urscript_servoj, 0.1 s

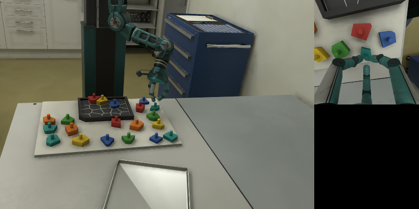R joints -50 0 79 -40 -85 -77, 310 163 78, 0 -1 -100, -68 73 0, 21, tips 0 -19 152, 17 10 152, -16 9 152. Torso joints 825. Base. Camera 1451 -353 691, -81 37 -46, 37 92 10
servoj([-0.8700, -0.0082, 1.3705, -0.6982, -1.4878, -1.3506])
rq_move(218)
set_thumb([0.000, -0.019, 0.152])
set_index([0.017, 0.010, 0.152])
set_middle([-0.016, 0.009, 0.152])
set_torso([0.825])
set_base([0.000, 0.000, 0.0000])

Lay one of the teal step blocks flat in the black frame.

servoj([-0.8687, -0.0029, 1.3412, -0.7000, -1.4479, -1.3469])
set_thumb([0.000, -0.018, 0.152])
set_index([0.016, 0.010, 0.152])
set_middle([-0.016, 0.010, 0.152])
